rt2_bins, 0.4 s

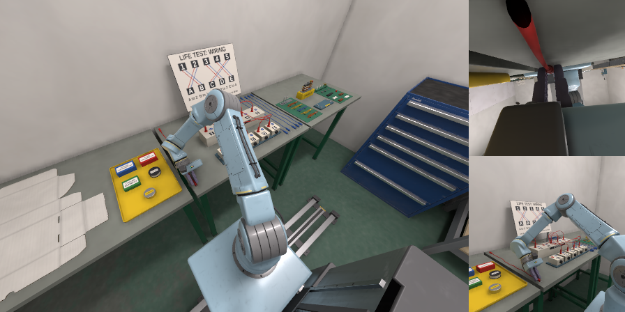R 444 53 864, -70 0 -71, 0 -100 0, 11. Base. Camera 3 138 1498, 54 -40 -74, -60 -80 0

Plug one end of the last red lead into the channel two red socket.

0 120 128 167 127 127 126 255 128 128 128
